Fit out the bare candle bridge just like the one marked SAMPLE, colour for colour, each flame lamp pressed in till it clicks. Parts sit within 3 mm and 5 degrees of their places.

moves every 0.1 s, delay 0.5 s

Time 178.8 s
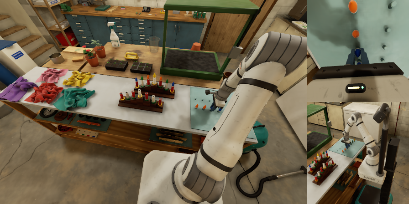C552 R608670366500600500518500598016e578539316

R451474506
R449478508
R448481507
R447483507
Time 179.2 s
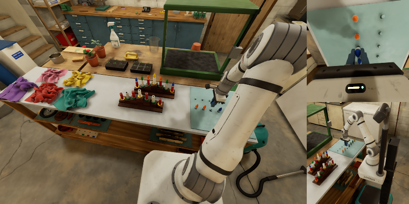C552 R600655367500600500519500598016e569531309

R446484507
R446485508
R446487507
R446488507
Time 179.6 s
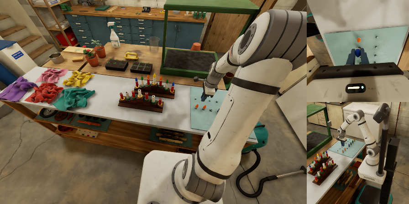C552 R579645370500600500518500598015e557526303

R445489508
R445489508
R445490508
R445491508
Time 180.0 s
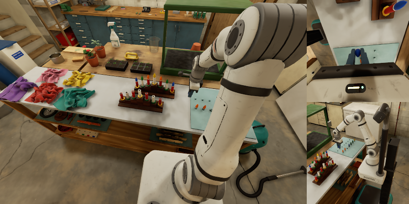C552 R556639373500600500519500598015e548523300

R445493507
R445493507
R445493508
R444494508
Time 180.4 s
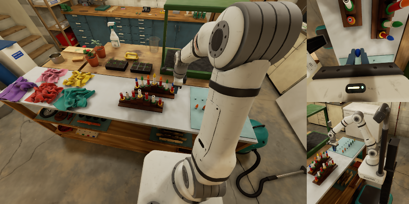C552 R532634376500600500519500598015e539523300

R444496508
R444497508
R445498507
R445499507
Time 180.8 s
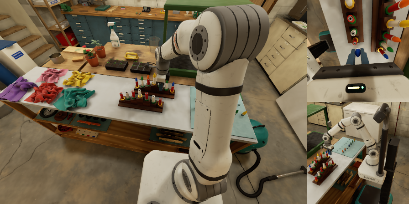C552 R508631379500600500519500598015e531525302

R445501508
R444504508
R445508508
R447512507
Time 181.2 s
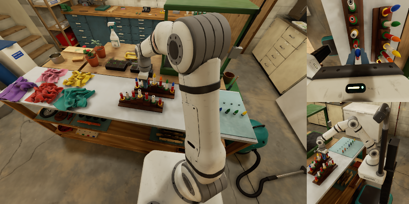C552 R484630383500600500519500598015e520530307

R453518506
R462524505
R477524503
R490519501
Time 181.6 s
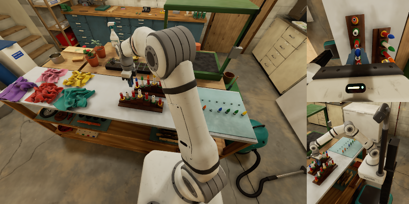C552 R461631386500600500519500598015e508538313

R498509501
hold
hold
hold
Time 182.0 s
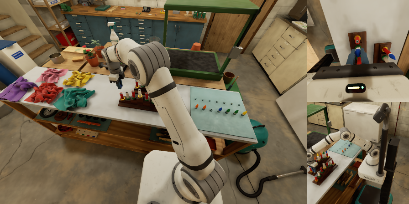C552 R444640388500600500519500598015e497549319

hold
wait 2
R500509499
R500517498
R500518499
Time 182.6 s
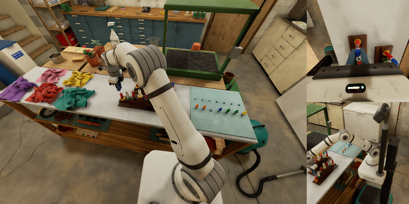C552 R444643388500600500519500598015e496550319

R500513500
R500509500
R500509500
R500510500
R500511500
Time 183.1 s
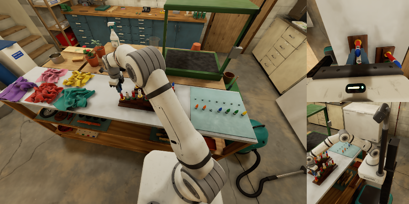C552 R444648388500600500519500598015e496551320

R500510500
hold
R501503500
R500500500
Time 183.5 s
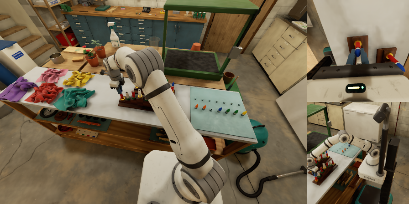C552 R443651388499600500519500598015e495553321

R500499500
hold
hold
hold
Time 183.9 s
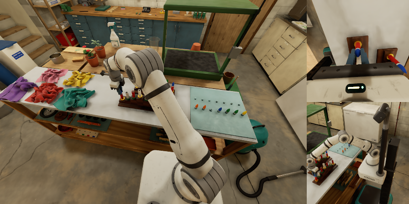C552 R443652388499600500519500598015e495553321

hold
hold
hold
hold
R500498500
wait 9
R500500500
hold
hold
hold
hold
hold
hold
hold
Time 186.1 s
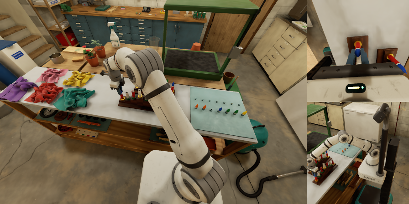C552 R443652388500600500519500598015e495553321

R500500500500500500516
hold
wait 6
R500488500
R502475499
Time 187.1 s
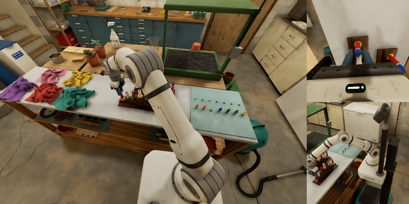C552 R443652388500600500519500598031e495553321

R508463498
R518460497
R533469495
R547481493
R554491492
R555495492
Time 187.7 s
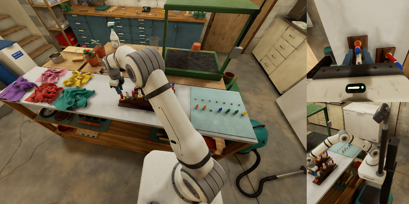C552 R444645388500600500519500598031e497549319

R555498492
R555500492
R555501492
R555502492
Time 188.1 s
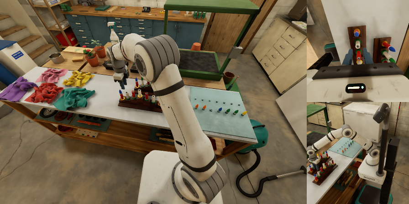C552 R460633386499600500519500598031e509537313

R555503492
R555504493
R555504493
R555505492
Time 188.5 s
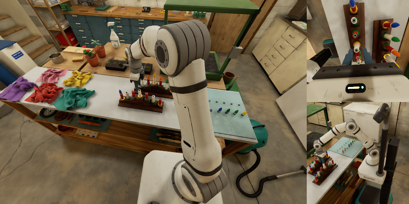C552 R483633382499600500519500598031e521530307

R554506492
R554506492
R555506492
R555506492
